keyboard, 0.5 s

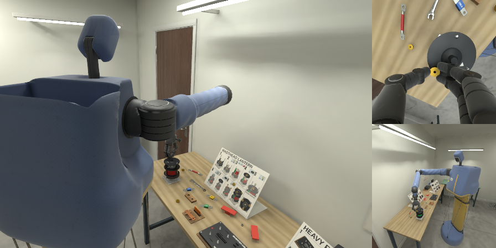R -89 752 1471, 0 100 0, -51 0 -86, 13, tips 0 -19 176, 15 17 177, -15 16 177. Base. Camera 1780, 1 32 95, 100 -3 0

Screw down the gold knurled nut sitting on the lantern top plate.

> d1 s1 e53 x13
